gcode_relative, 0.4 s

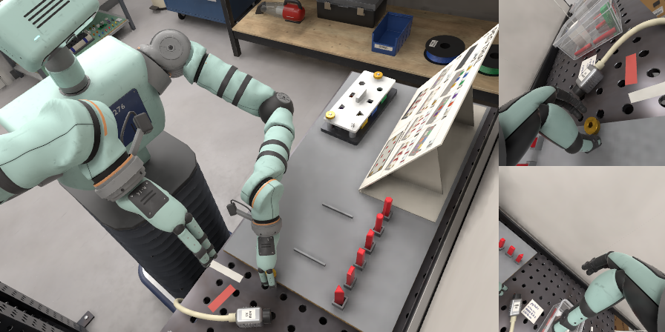R 525 -112 402, 0 0 -100, 100 0 0, 81, tips 13 -10 103, 18 89 104, 3 89 105. L 521 8 38, 0 0 -100, -65 76 0, 39, tips 13 -13 104, 17 -66 105, 3 -65 105. Base. Camera 823 -190 866, -51 38 -78, 75 64 -18

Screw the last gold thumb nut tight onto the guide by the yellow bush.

T2 G91 G1 X0.3 Y-0.4 Z-10.5 A0.0 B0.0 C0.0 S31.0
T2 M100 (thumb) 0.0 -3.8 0.0
T2 M100 (index) 0.0 3.3 0.0
T2 M100 (middle) 0.0 1.7 0.0
